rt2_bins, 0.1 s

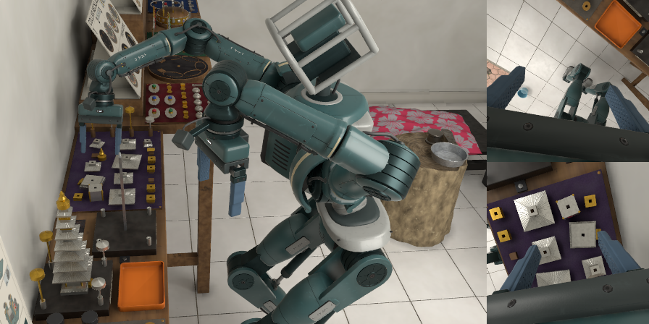R 583 -124 116, 7 34 -94, 100 -6 5, 78. L 322 383 337, 2 3 -100, 37 -93 -2, 110. Base. Camera 423 1172 923, -15 -82 -55, -99 14 6

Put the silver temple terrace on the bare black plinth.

0 135 128 115 131 133 116 74 128 128 128 128 128 128 0 128 128 128
